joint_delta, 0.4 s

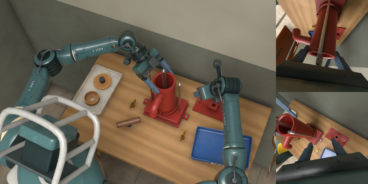R joints 86 38 -76 74 -79 76 -20, 595 -155 224, 17 47 -86, 83 -55 -13, 62. L joints 84 27 -79 75 -65 65 132, 549 -3 226, -1 -71 -71, 100 -1 0, 82. Torso joints 248. Base. Camera -92 -484 1532, 36 35 -86, 58 -81 -9

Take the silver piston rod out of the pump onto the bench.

R484440585446629564243478 L500501500501500499502490 B500500500
